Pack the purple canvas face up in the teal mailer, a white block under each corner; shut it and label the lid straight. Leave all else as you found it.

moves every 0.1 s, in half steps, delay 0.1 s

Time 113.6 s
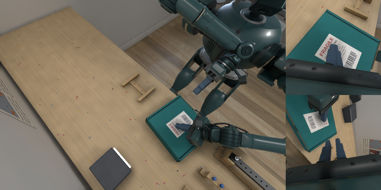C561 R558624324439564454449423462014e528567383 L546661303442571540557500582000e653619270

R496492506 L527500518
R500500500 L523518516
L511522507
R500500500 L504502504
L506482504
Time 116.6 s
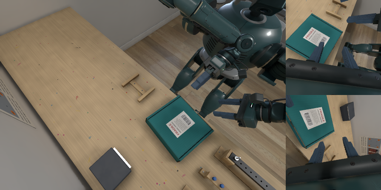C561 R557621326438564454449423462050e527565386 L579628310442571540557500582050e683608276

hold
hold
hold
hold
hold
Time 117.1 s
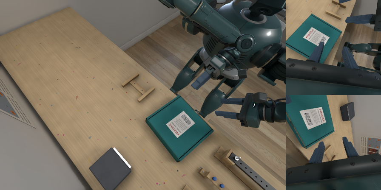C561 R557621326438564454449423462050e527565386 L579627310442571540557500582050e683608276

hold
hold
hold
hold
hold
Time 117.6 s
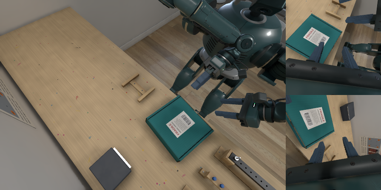C561 R557621326438564454449423462050e527565386 L579627310442571540557500582050e683608276

done
